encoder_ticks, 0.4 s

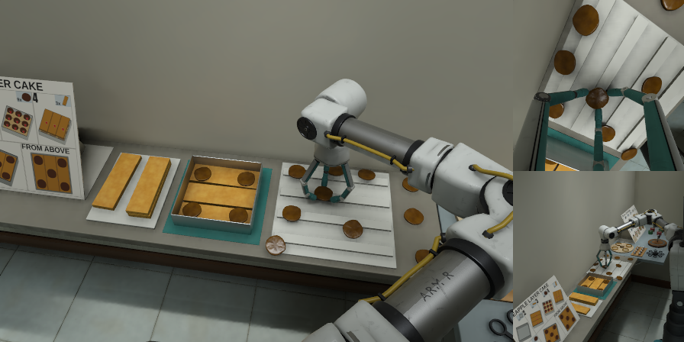R joints 107 54 -111 105 93 -77 -128, 599 -300 830, 0 0 -100, -100 4 0, 42, tips 0 -29 200, 23 13 199, -23 13 200. Torso joints 277. Base. Camera 8 -210 1610, 64 9 -77, 11 -99 -2
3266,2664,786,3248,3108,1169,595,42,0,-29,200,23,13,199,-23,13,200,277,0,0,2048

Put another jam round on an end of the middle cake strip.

3288,2636,806,3275,3125,1139,703,26,0,-25,199,17,10,198,-17,9,198,277,0,0,2048
